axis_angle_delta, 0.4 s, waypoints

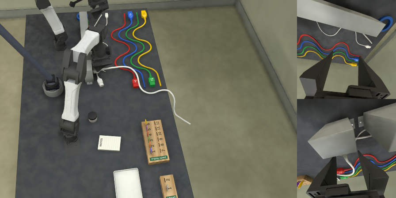R 246 56 84, 20 -2 -98, 12 99 1, 64. L 279 342 199, 25 6 -97, 1 100 7, 75. Camera 172 -1007 1379, 19 52 -83, 97 -23 8

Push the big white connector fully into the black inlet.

right position: 3.9 -1.0 3.2; rotation: 0.29 0.20 -0.94 15.9; gripper: 7.4
left position: 0.0 0.0 0.0; rotation: 0.30 0.73 0.62 0.1
